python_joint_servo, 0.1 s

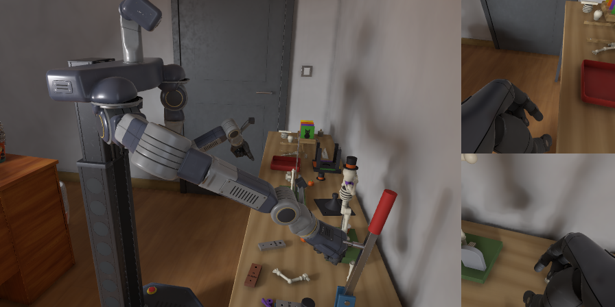R joints 43 90 -122 66 -65 16 -153, 658 -234 113, 7 45 -89, 99 -13 2, 17, tips 15 24 124, 15 70 125, 6 43 75, -10 41 66, -22 39 59. L joints 20 -2 3 119 -33 -89 101, 367 437 106, 55 16 -82, 45 -88 13, 11, tips 15 -28 124, 15 -65 126, 6 -43 74, -10 -40 66, -21 -38 59. Torso joints 606. Base. Camera 520 -967 648, -16 92 -35, 98 18 1
right.servo_j([0.757, 1.579, -2.132, 1.157, -1.130, 0.276, -2.678])
right.gripper.move(0.017)
right.move_thumb(0.015, 0.024, 0.124)
right.move_index(0.015, 0.070, 0.125)
right.move_middle(0.006, 0.043, 0.075)
right.move_ring(-0.010, 0.041, 0.066)
right.move_little(-0.022, 0.039, 0.059)
left.servo_j([0.346, -0.029, 0.045, 2.076, -0.574, -1.546, 1.757])
left.gripper.move(0.011)
left.move_thumb(0.015, -0.028, 0.124)
left.move_index(0.015, -0.065, 0.126)
left.move_middle(0.006, -0.043, 0.074)
left.move_ring(-0.010, -0.040, 0.066)
left.move_little(-0.021, -0.038, 0.059)
torso.move(0.606)
base.move(0.000, 0.000, 0.000)

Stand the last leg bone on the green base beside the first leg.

right.servo_j([0.670, 1.557, -2.085, 0.968, -1.142, 0.420, -2.809])
right.move_ring(-0.010, 0.041, 0.065)
right.move_little(-0.021, 0.039, 0.060)
left.move_index(0.016, -0.065, 0.126)
left.move_little(-0.021, -0.039, 0.059)
